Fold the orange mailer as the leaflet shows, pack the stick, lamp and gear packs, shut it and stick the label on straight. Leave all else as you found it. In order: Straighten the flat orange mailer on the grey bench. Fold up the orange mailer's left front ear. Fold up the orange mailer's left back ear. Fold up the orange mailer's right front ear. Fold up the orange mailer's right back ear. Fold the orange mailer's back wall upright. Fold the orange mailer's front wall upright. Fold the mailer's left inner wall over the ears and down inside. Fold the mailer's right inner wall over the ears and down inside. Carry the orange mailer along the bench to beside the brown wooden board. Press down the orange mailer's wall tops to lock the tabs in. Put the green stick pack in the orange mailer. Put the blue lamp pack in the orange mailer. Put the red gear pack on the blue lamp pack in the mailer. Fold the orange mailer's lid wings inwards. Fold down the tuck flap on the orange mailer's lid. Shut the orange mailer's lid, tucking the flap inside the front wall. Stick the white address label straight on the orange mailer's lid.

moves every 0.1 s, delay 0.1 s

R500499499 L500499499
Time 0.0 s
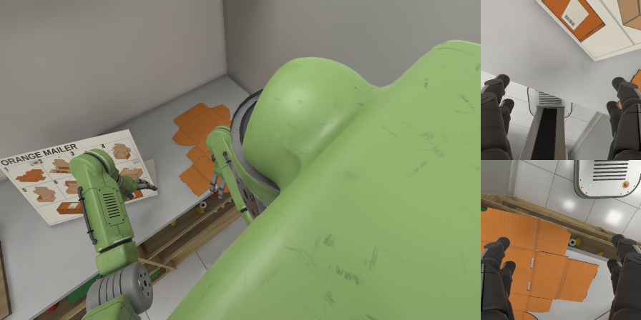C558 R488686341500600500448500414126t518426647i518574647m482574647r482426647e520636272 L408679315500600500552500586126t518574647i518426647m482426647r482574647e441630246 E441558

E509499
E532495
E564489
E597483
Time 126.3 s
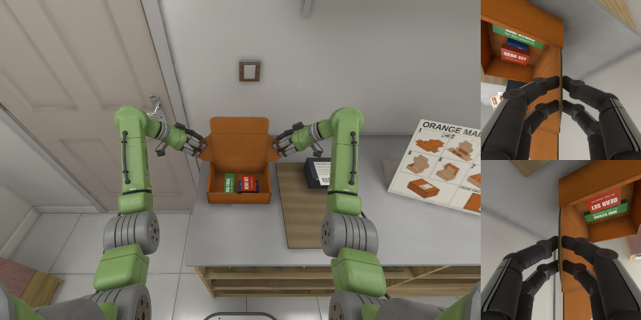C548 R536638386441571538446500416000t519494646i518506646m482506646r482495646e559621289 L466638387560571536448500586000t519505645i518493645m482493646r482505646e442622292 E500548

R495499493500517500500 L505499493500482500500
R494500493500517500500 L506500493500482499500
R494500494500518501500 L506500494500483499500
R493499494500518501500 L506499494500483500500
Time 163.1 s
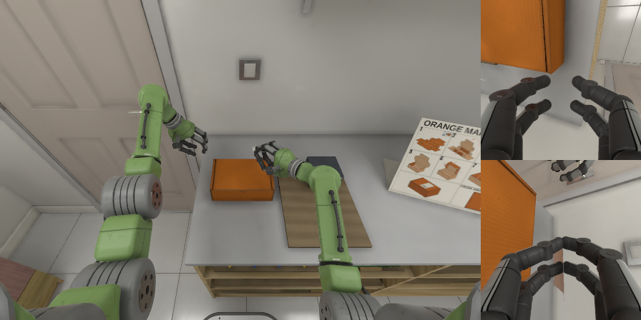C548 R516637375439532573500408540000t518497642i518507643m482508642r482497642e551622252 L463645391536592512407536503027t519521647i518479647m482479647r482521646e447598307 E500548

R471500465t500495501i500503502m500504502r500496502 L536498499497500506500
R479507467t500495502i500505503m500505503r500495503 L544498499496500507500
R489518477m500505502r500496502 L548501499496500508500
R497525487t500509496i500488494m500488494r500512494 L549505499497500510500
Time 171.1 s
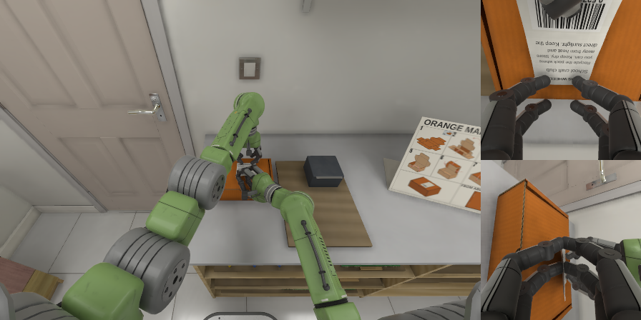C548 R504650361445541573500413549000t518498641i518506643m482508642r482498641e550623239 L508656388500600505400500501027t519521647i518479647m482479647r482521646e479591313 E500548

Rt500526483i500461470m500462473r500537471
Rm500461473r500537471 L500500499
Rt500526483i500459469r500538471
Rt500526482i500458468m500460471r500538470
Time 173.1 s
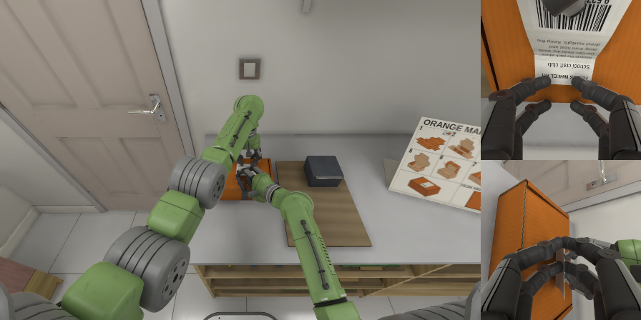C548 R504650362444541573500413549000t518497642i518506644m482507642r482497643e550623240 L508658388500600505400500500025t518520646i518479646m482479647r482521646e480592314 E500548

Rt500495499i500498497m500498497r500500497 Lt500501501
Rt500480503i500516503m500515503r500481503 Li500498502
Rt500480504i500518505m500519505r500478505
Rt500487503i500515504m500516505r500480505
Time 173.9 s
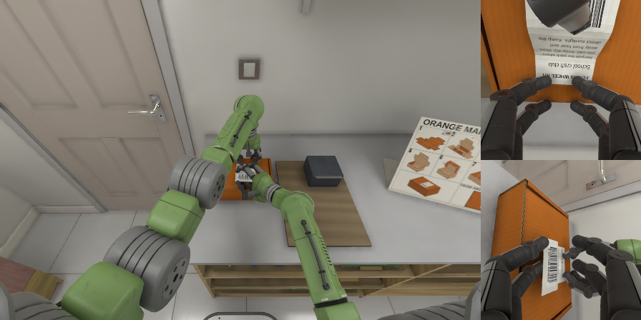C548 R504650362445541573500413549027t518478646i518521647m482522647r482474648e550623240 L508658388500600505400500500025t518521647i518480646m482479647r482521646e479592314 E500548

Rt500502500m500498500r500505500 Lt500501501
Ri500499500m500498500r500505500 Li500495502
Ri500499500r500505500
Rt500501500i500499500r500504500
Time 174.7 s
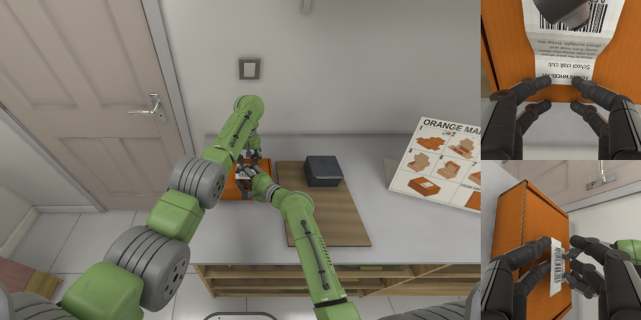C548 R504650362445541573500413549022t518481647i518519647m482519647r482483647e550623240 L508658388500600505400500501025t518521647i518480646m482479647r482521646e480592314 E500548

Ri500499500 Li500494502
Rr500499499
hold
Rr500498500
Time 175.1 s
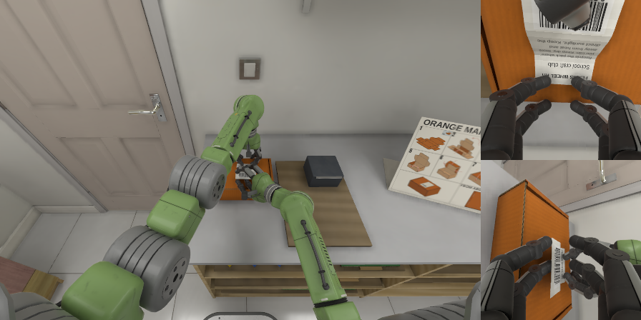C548 R504650362445541573500413549021t518482646i518518647m482519647r482483646e550623240 L508658388500600505400500501025t518520647i518479646m482479647r482521646e480592314 E500548

R500501501 Lt500502501
hold
R500500500
Lt500503501
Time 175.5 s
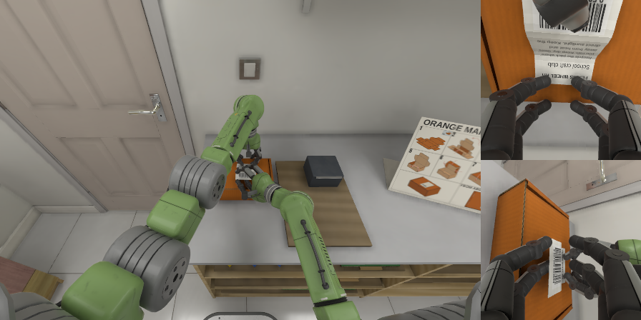C548 R504650362444540573500413549021t518482646i518518647m482519647r482482646e550623240 L508658388500600505400500501025t518520647i518479646m482479647r482521646e480592314 E500548

Li500494502
hold
R500499496501501500500r500500501
R500498491
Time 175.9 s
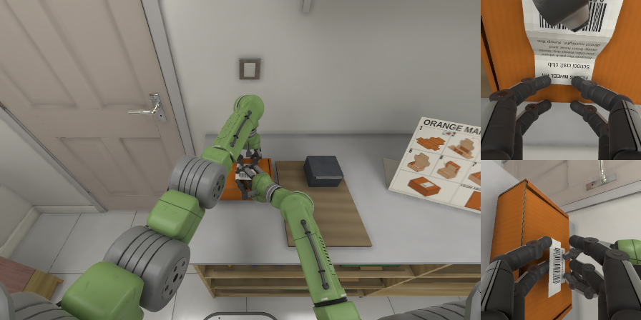C548 R504650362445540573500413549021t518482646i518518647m482519647r482481646e550623240 L508658388500600505400500501025t518520647i518479646m482479647r482521646e480592314 E500548

R499498488501500500500
R499497487502500500500 Lt500503501i500493502
R499496484503502500500r500500499
R499493481504506500500
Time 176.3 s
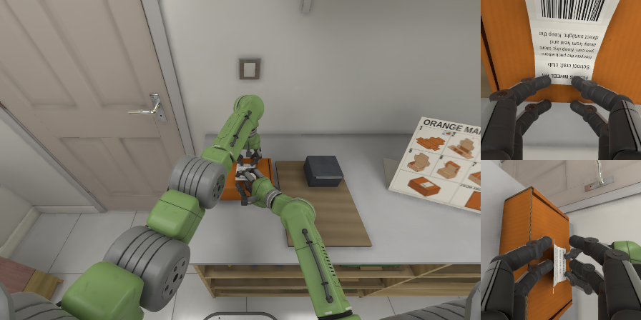C548 R504649356446538575501411546021t518482646i518518647m482519647r482481647e551622235 L508658388500600505400500501025t518520647i518479646m482479647r482521646e480592314 E500548

R507487481504510500500 Le499514497
R517481484503512499500 Lt500504501
R526477489502513500500e507515478
R532477495501514500500e503514484 Le499505497
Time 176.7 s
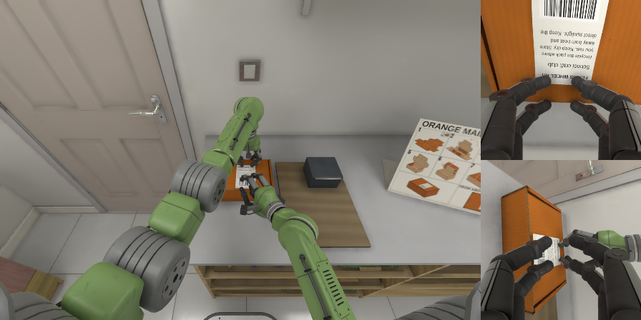C548 R509644349458535584506409541021t518482646i518518647m482519647r482481646e555623224 L508659388500600505400500501025t518521646i518479646m482479647r482521646e480595314 E500548

R529481498500511500500
R521486499500508500500 Li500492502
R511493500500505500500
hold
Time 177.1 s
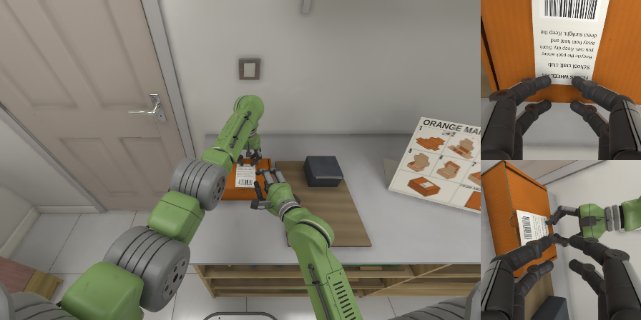C548 R521635348471534589513409539021t518482646i518518647m482519647r482481646e555626218 L508658388500600505400500501025t518521646i518479646m482479647r482521646e480594314 E500548

hold
Li500492503
hold
L497500496498501500500t500504502
L495491493495501500500
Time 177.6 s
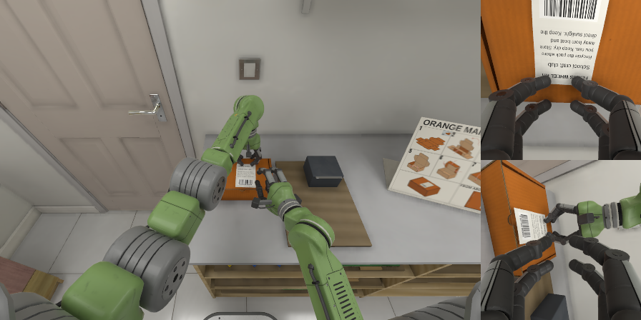C548 R521635348471534589513409539021t518482646i518518647m482519647r482481646e556626218 L508658388500600504400500501027t518521647i518479647m482479647r482521646e479593314 E500548

Re500504501 L496489480496501500500t500500501
L498492464498500500500t500497499i500503499
L499501462i500506498
L499505474499500500500i500506498
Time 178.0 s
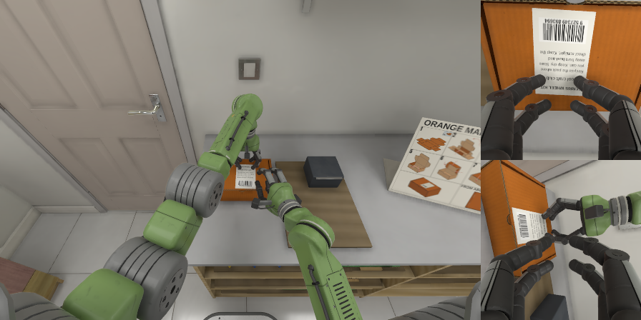C549 R521635347471535589513409540021t518482646i518518647m482519647r482481646e555627217 L507655379500600499400500502034t518523648i518473649m482479647r482521646e478596307 E500548

L499510486
L499514495
L499511498
hold
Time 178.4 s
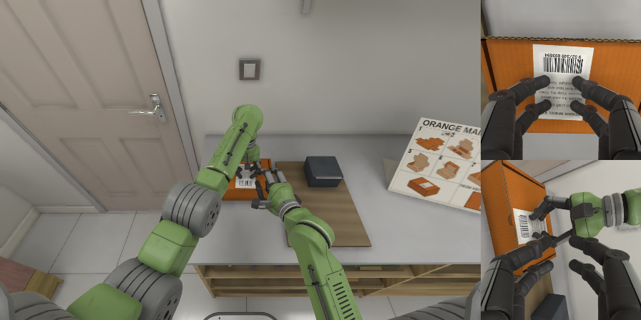C548 R521635348471535589513409539021t518482646i518518647m482519647r482481646e555627218 L507659373501600499400501502027t518521647i518478647m482480646r482521646e476601303 E500548

L499500497r500499501
L499492495500500501500m500499501
L499489488
L499491480499500500500e497504485
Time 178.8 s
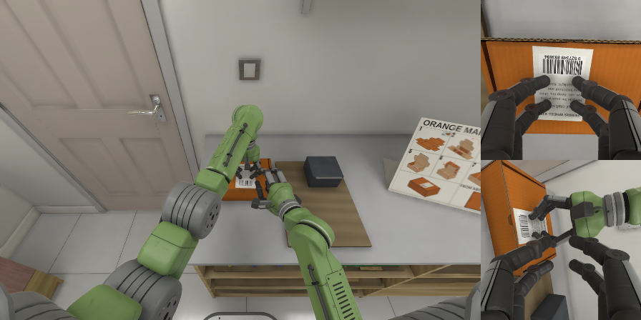C548 R521635348471535589513409540021t518482646i518518647m482519647r482481646e555627217 L507657371500600500400500501027t518521647i518478647m482479647r482521647e476601300 E500548

L499499480e497507489
L499506488e499507494
L499511494
L499512497
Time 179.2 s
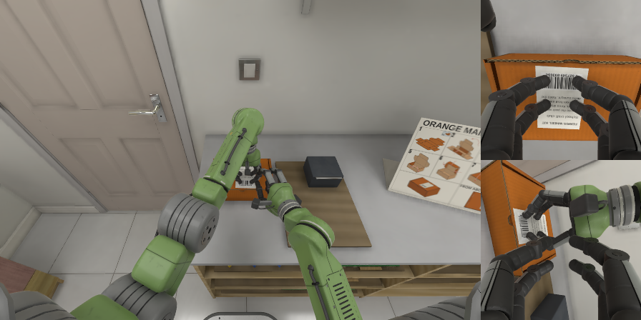C548 R521635348471534589513409539021t518482646i518518647m482519647r482481646e556627218 L507658365500600499400500501027t518521647i518478647m482479647r482521647e475604296 E500548

L499508499
hold
L499506499r500501500
hold
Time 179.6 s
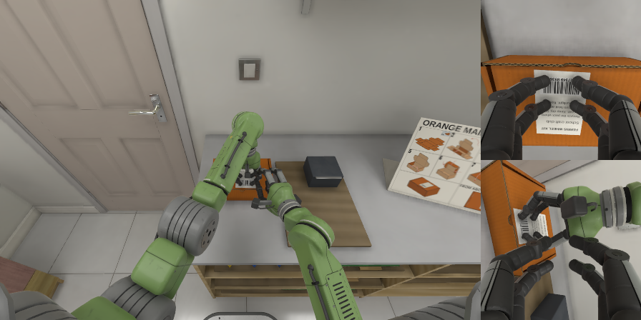C548 R521635348471534589513409539021t518482646i518518647m482519647r482481646e555627219 L507659365500600500400500501027t518521647i518478647m482479646r482521646e475605296 E500548

hold
Rt500498500i500502499m500502500r500498500 L499495499t500501500i500499500m500498501r500502501
Rt500492500i500508499m500507500r500493500 L496484499500500500500t500507500i500493500m500491501r500508501
Rt500487500i500513500m500513500r500487500 L486472500504500498500t500511500i500489500m500487500r500512501
Rt500488500i500512500m500512500r500488500 L474469499507499495500m500490500r500510500
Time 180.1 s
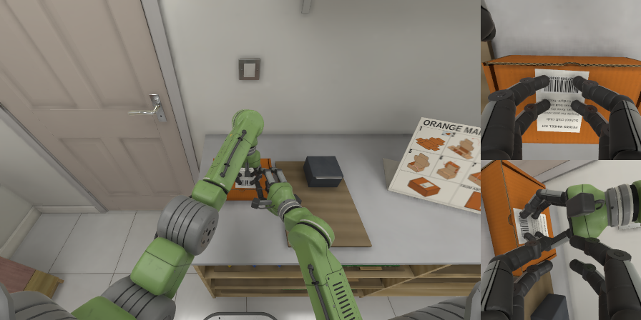C548 R521635348471535589513409540026t518479646i518521646m482521647r482479646e555627218 L506656365500600500400500502031t518524647i518476647m482477647r482524647e475603295 E500548

Rt500493500 L461471499509499492500r500505500
Ri500504500 L453475501510499491500
L452478502510499492500
L456481502510499492500
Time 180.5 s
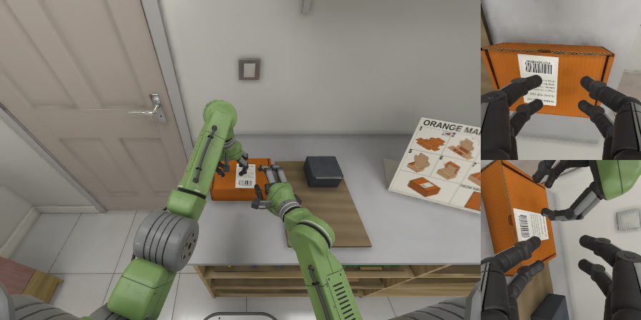C548 R521635348471534589513409539049t518467646i518532646m482532647r482468646e555627218 L491644366511599513401511501049t518532647i518468647m482467647r482533647e464605287 E500548

L466486502508499494500
Re500499500 L477490501505499496500e489507494
L489494500
L497498499501500500500
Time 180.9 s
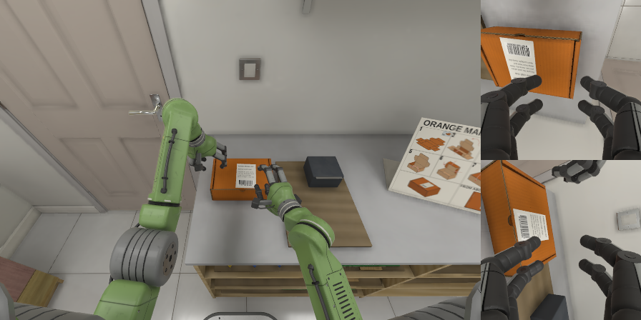C548 R521635348471535589513409540050t518467646i518533646m482533647r482467646e556627218 L476636367521595525402521501049t518533647i518467647m482467647r482533647e456608282 E500548

hold
hold
hold
hold
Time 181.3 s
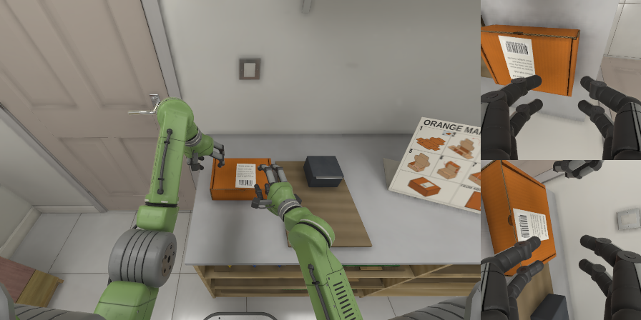C548 R521635348471535589513409540050t518467646i518533646m482533647r482467646e556626218 L476636367520594526402521502049t518533647i518467647m482467647r482533647e455609281 E500548

R500499498
hold
hold
hold
hold
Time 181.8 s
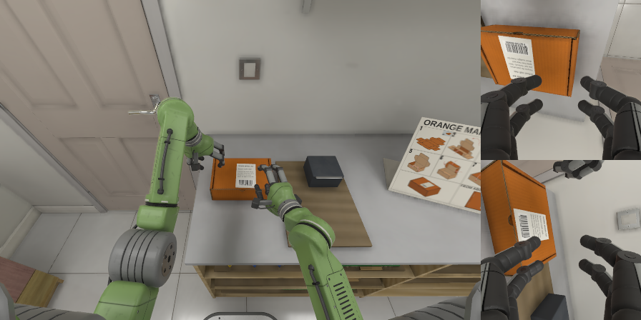C548 R521635348471535589513409540050t518467646i518533646m482533647r482467646e556626218 L476636367520594526402521502049t518533647i518467647m482467647r482533647e455609281 E500548

hold
hold
hold
hold
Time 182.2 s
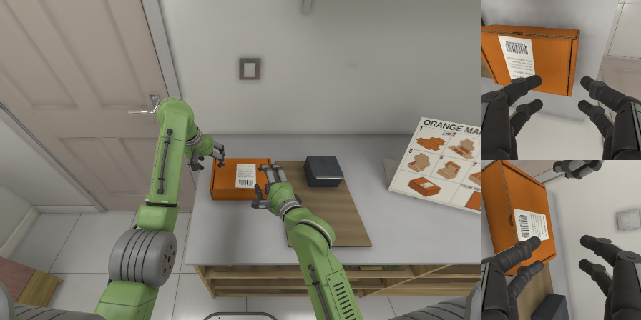C548 R521635348471535589513409540050t518467646i518533646m482533647r482467646e556626218 L476636367520594526402521502049t518533647i518467647m482467647r482533647e455609281 E500548

done
